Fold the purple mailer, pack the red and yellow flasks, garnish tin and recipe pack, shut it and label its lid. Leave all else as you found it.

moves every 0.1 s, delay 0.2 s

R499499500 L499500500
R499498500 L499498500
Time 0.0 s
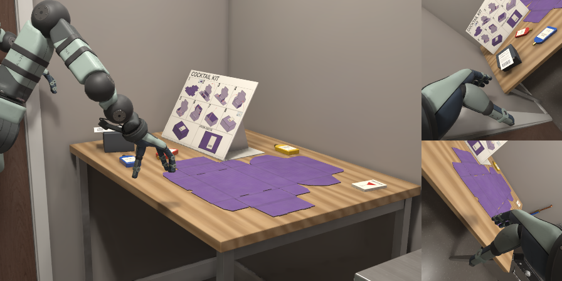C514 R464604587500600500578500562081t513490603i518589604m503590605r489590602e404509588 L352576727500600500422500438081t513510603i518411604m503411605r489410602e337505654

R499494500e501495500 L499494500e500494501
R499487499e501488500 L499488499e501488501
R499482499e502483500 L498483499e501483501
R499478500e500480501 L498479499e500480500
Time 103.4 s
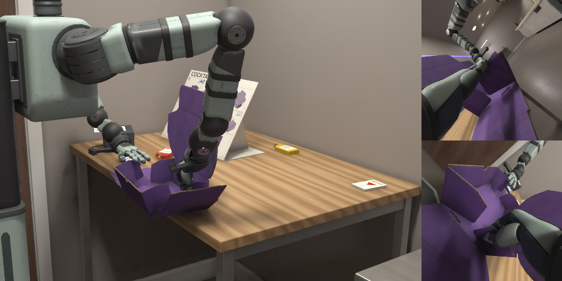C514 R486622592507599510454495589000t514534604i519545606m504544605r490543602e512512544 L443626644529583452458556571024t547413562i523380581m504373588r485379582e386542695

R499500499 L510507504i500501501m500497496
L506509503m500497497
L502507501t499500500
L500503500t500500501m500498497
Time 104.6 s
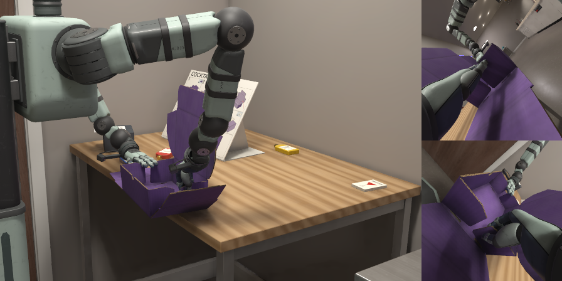C514 R486622592507599510454495589001t515532605i519546605m504545605r490543602e512512544 L449631647530582451458557571027t546413562i520376577m504371586r487375578e390548693

R498488499500502501500t500497500i500503500m500503500r500503500 Lr496505506
R497479498t499493499i500507499m500507500r500508500e497482491 L496506499i505505506r496504505
R496471497t499491500i499509500m500510501r500508500e494474489 Li506505506
R495464496t499489500i499511500m500512501r500512500e490466488 Lr495506506
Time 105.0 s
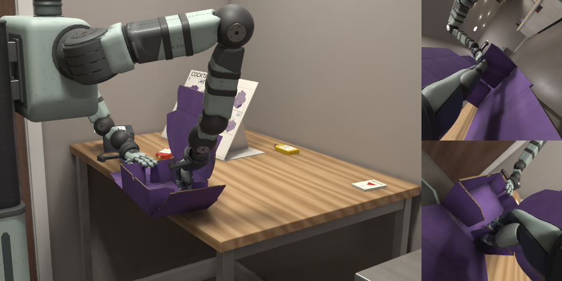C514 R486618592506599509456494590005t515530605i520548605m504547605r490546602e511507541 L449631647530582451458558570026t547413562i519378580m504371586r487376579e390548693

R495459493t499489500i499511500m500512500r500513500e486461484 Li507506507r495506507
R498462482499501500500t499489500i499511500m500512500r500514501 Lr495506507
R502468471500500501500t499489500i499511500m500511500r500513500 Li507506506r495506507
R511480461503498504500t500488500i499511500m500511500r500512500 Li508507507r495507507
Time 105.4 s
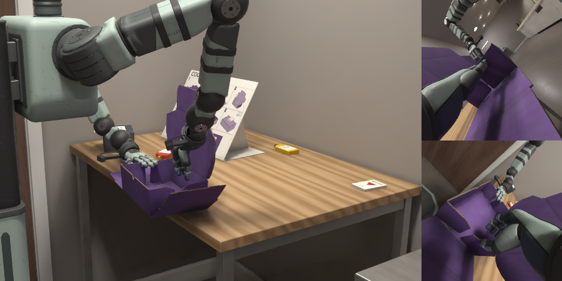C514 R484602589506599509456494590031t513517604i519561605m504561605r490561602e505491533 L449631647530582451459558570026t547413562i520378580m504371586r486377580e390548693

R521490455506497508500t500488500i500511500m500511500r500511500
R526499452508497510500t500491500i500509500m500509500r500508500 Lr494507506
R525505453508497510500r500505500
R523512453508497510500 Lr494506506
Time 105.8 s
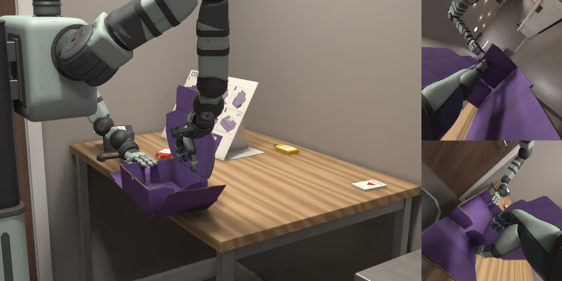C514 R490594571498599516454485588059t513503605i518575605m504575605r489576602e500489512 L449631647530582451459558570025t547413562i522379581m504371586r486378582e390548693

R519519455508498510500 Lt498499500r495505505
R512526456508500508500 Lt500499500
R506532459508503505500 Li507506507r495507507
R503539470504504502500
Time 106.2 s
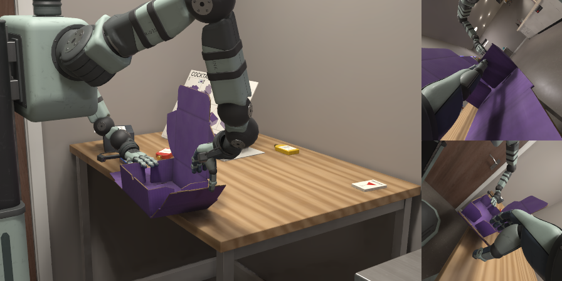C514 R500603548482594530456466583066t512500604i518579605m504579605r489579602e500503498 L449631647530582450459558570025t547413562i522379581m504371586r485378581e390548693

R503543482501503499500 Lt500500501
R502527493500502498500 Li506507507
R500508499 Li506508508r496506506
Lt499500500
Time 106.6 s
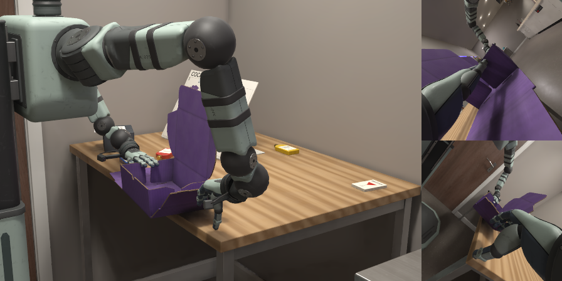C514 R501618539483592534460461583066t512500604i518579605m504579605r489579602e499519491 L449630647530581451459558570025t547413562i523378580m504371586r485379582e390548693

Lr496506506
hold
Li508506505r496506506
hold
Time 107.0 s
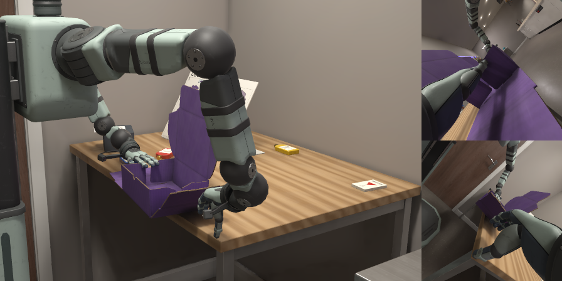C514 R501619539484592534460462583066t512500604i518579605m504579605r489579602e500519492 L449630647530581450459558570025t546413563i521380583m504371586r485379582e390548693

R498498501 Li508506504
Lt501500499i508505504
Li508505503
Li509505503
Lt500499500i509505502
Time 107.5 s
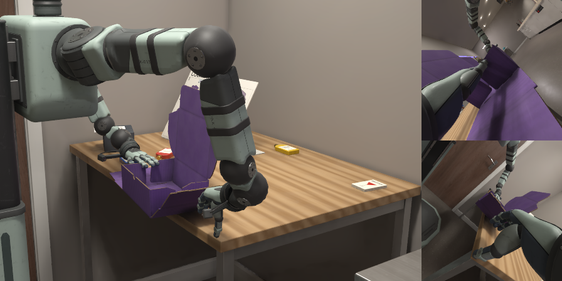C514 R501618539484592534460462583066t512500604i518579605m504579605r489579602e500519492 L449630647530581450459558570025t547413562i521380583m504371586r485379582e390548693

R496499506 L492509498501500506500i509504501
R491498515 L489508496498500511500i508504501
R488497521e503497505 L488507496496500515500t499500501i506502500r496506506
R488495523e503496505 L487507496495500516500i505504503
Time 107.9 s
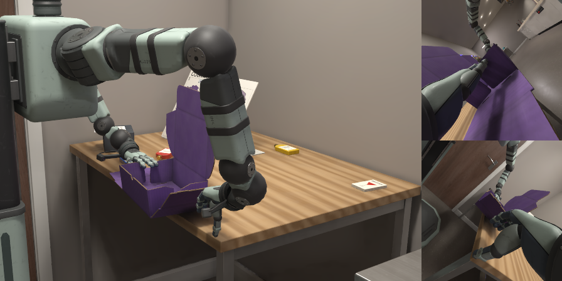C514 R499618544483592534460462583066t512500604i518579605m504579605r489579602e500518493 L447631646523582447454557568025t548413562i526380579m504371586r485379582e390548693

R489492523 L490506497497500513500
R489489521 L493506499499500508500i504505506
R489487520499500500500 L495507499i503505506r494506507
R490486519498501499500 Li499504507
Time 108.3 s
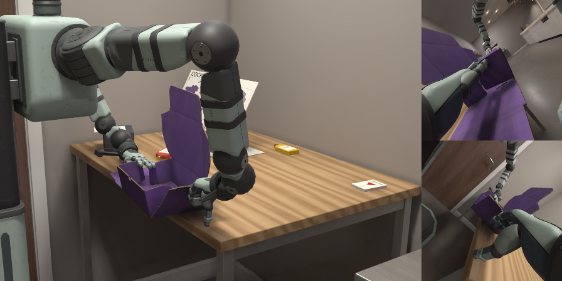C514 R494614553484593534460462583066t512500604i518579605m504579605r489579602e502516495 L444630644512581442447555565025t548413563i529379578m504371586r486378581e390547693

R492488515 Li501505507r494508508
Li500506508r494507508
R499499501 Lt499499499i499507508
Li497507508r494507507
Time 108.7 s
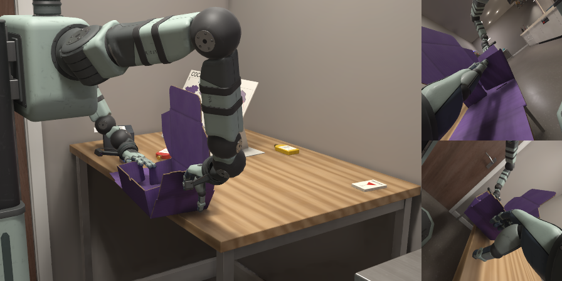C514 R492611558485593533460464584066t512500604i518579605m504579605r489579602e502511498 L444630645513580442448555565026t547413563i527378578m504371586r486377580e390547693

R499499500 Li498507508
Li499506508
Li500506508r494508508
Li501506507r494508508
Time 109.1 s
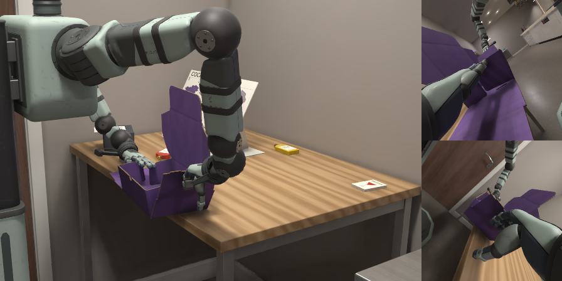C514 R492611558484593533460464584066t512500604i518579605m504579605r489579602e502511498 L444630644513580442448555565025t546412562i522378579m504371586r485377581e390547693

Lt501501500i502508509r494508508
Li503508509r494509508
R498497504499499499500 L497510500503500502500i503508509
R495491513497499498500 L500512502506500497500r494508508
